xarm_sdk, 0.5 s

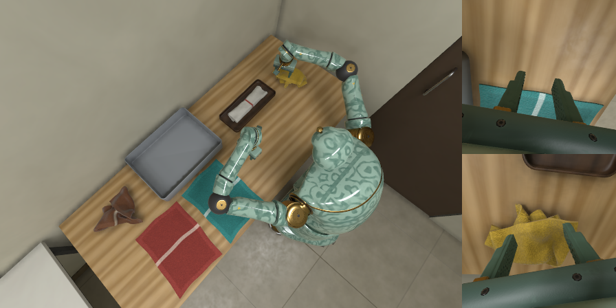R 682 -335 106, 5 -17 -98, 94 35 -2, 66. L 489 160 121, -1 2 -100, -100 -1 1, 39. Base. Camera 273 464 1180, 25 -22 -94, -71 -70 -2
right.set_servo_cartesian([682.0, -334.9, 106.0, -179.0, 10.4, 110.5])
right.set_gripper_position(514)
left.set_servo_cartesian([489.3, 159.9, 121.1, 179.6, 1.0, -89.2])
left.set_gripper_position(303)
base.move(0.0, 0.0, 0.0)

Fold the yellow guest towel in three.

right.set_servo_cartesian([695.9, -335.0, 95.5, -172.5, 18.4, 129.4])
right.set_gripper_position(467)
left.set_servo_cartesian([489.2, 159.9, 121.1, 179.6, 1.0, -89.2])
base.move(0.1, 0.3, 0.0)
